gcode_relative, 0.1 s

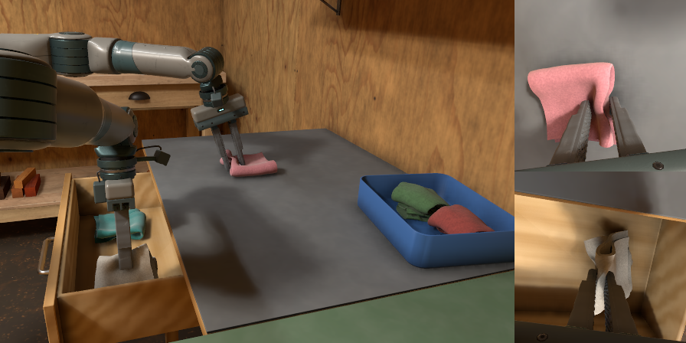R 577 -166 734, 0 -17 -99, -1 -99 17, 11. L 868 89 821, 28 0 -96, -96 0 -28, 28. Base. Camera 566 -939 1203, 31 88 -35, 95 -32 3

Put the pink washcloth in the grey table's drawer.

T1 G91 G1 X0.0 Y0.0 Z0.0 A0.0 B0.0 C0.0 S9.0
T2 G91 G1 X0.3 Y0.1 Z0.1 A-0.2 B-0.3 C0.0 S25.1
